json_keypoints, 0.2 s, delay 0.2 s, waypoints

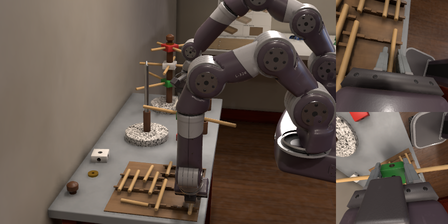R 479 -101 188, 0 0 -100, -100 9 0, 57. L 369 136 20, 18 -68 -71, -97 -26 0, 24. Base. Camera -26 1217 763, 38 -84 -38, -91 -41 1
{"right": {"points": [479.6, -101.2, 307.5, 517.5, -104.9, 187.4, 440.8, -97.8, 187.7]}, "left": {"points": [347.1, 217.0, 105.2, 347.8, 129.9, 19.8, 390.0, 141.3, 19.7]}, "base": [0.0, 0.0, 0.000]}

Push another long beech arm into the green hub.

{"right": {"points": [480.2, -101.6, 307.5, 513.2, -104.2, 187.4, 446.4, -99.0, 187.7]}, "left": {"points": [347.3, 217.1, 105.3, 359.5, 133.2, 19.8, 378.8, 138.4, 19.7]}, "base": [0.0, 0.6, 0.000]}
